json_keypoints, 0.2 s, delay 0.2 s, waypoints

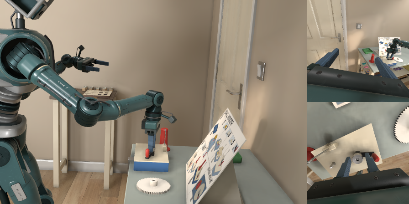R 543 -260 879, 0 1 -100, -45 -89 -1, 43. L 421 307 1146, 83 -55 -7, -55 -82 -17, 110. Base. Camera 119 -1556 1363, 30 93 -21, 95 -30 5
{"right": {"points": [543.4, -261.0, 999.2, 557.7, -231.9, 879.4, 529.2, -288.2, 879.0]}, "left": {"points": [321.0, 373.3, 1154.4, 384.9, 254.3, 1134.7, 456.8, 360.3, 1157.2]}, "base": [0.0, 0.0, 0.000]}

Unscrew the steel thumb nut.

{"right": {"points": [542.1, -260.4, 998.9, 551.6, -243.4, 879.1, 535.5, -275.7, 878.7]}, "left": {"points": [320.9, 373.3, 1154.1, 384.8, 254.3, 1134.5, 456.7, 360.2, 1156.9]}, "base": [-0.1, -0.2, 0.000]}
